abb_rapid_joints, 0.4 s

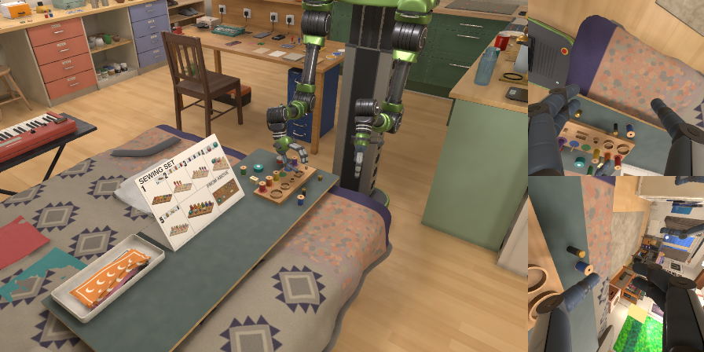R joints -9 13 96 16 -90 -74, 595 3 147, 22 85 -48, -15 52 84, 45, tips 0 -32 146, 12 31 146, -12 31 146. L joints -2 5 122 -14 -89 -162, 517 230 177, 1 0 -100, 94 34 1, 100, tips 0 59 146, 12 -58 146, -12 -58 146. Torso joints 535. Base. Camera 1828 671 1042, -68 -47 -56, -56 83 -1
T_ROB_R: MoveAbsJ [-9.0,13.1,96.0,15.7,-89.7,-74.2], vmax, fine, tool0;
T_ROB_R: g_MoveTo 45.4;
T_ROB_R: Set_thumb [0.0,-31.8,145.5];
T_ROB_R: Set_index [11.5,30.9,146.3];
T_ROB_R: Set_middle [-11.5,30.7,146.1];
T_ROB_L: MoveAbsJ [-2.2,5.1,122.0,-13.9,-88.6,-162.4], vmax, fine, tool0;
T_ROB_L: g_MoveTo 99.8;
T_ROB_L: Set_thumb [0.0,58.8,145.7];
T_ROB_L: Set_index [11.5,-58.0,146.4];
T_ROB_L: Set_middle [-11.5,-58.1,146.4];
Set_torso [535.0];
Set_base [0.0,0.0,0.0];

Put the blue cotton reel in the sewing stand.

T_ROB_R: MoveAbsJ [-14.4,21.4,87.7,3.7,-90.5,-85.1], vmax, fine, tool0;
T_ROB_R: g_MoveTo 45.7;
T_ROB_R: Set_thumb [0.0,-31.3,145.5];
T_ROB_R: Set_index [11.5,31.0,146.2];
T_ROB_R: Set_middle [-11.5,30.0,146.0];
T_ROB_L: g_MoveTo 99.9;
T_ROB_L: Set_thumb [0.0,59.1,145.7];
T_ROB_L: Set_index [11.5,-58.3,147.1];
T_ROB_L: Set_middle [-11.5,-58.3,147.1];
